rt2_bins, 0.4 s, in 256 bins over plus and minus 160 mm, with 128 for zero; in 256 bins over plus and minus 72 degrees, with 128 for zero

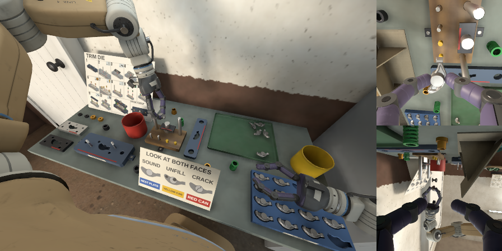R 339 -91 948, 8 98 -17, -100 8 0, 30, tips 0 -24 146, 0 23 146. L 400 288 1000, -8 -25 -96, 99 12 -11, 15, tips 0 15 145, 0 -17 146. Base. Head 25 47. Camera 95 33 1347, 62 29 -73, 42 -91 0

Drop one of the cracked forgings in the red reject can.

0 128 128 128 128 128 128 192 128 128 128 128 128 128 118 209 110 148 120 103 254 128 128 128 128 128 128 128 128 128 128 128
